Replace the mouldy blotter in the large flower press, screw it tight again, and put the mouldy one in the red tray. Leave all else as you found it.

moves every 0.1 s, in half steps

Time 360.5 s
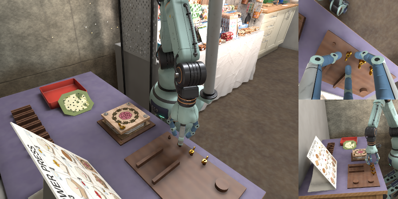C533 R531626378500600500573500431038t500473646i523513647m476514646e518508445

R500516498500502500500
R500522498t500505500i496498500m504498500
R500524498500504500500t500502499i497498499m502499499
R500524498t500505498i493496497m507496497
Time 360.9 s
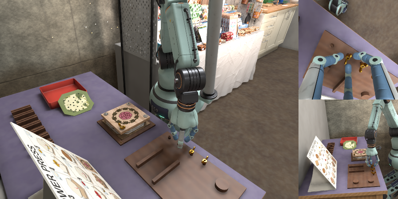C533 R531631378500600500571500430028t500478646i519511646m481511646e519510442

R500518498500502500500t500501499i498499499m502499499
R500510498t500504499i495497498m505497498
Rt500506498i493496497m507496497
Ri492496497
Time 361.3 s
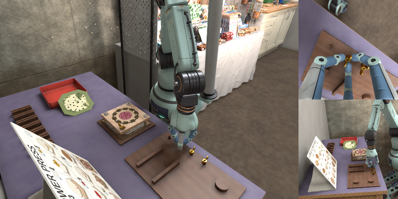C533 R531633377500600500571500429014t500484644i512507643m487508643e519511441

Rt500500502i501500503m499501503
Rt500494503i506503504m498501504
Rt500497501i503501502m496502502
Rt500504499i495497498m505497498
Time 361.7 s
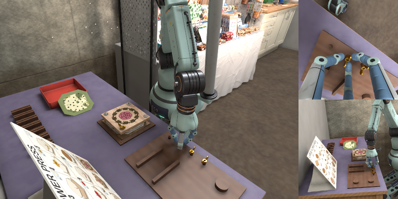C533 R531633377500600500571500429020t500480646i515509646m486509646e519511441

Rt500510497i489494495m509494495
Rt500503501i497498501m502499501
Rt500498501i503501502m496502502
Rt500501499i500499500m500499500
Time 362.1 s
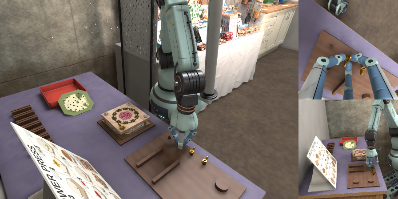C533 R531632377500600500571500429014t500483646i512507646m488508646e519510441

Rt500505497i494496496m505496496
Rt500509496i489494494m511493494
Ri491494495m509495496
hold
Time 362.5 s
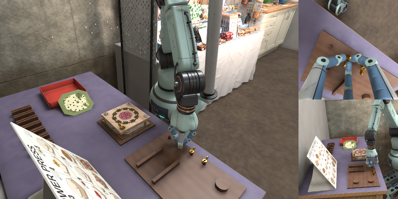C533 R531633377500600500571500429009t500485645i509506645m490506645e519511441

Ri493495496
Rm507495496
Rt500506498i494496497m505495497
Rt500505498i496497498m503496498
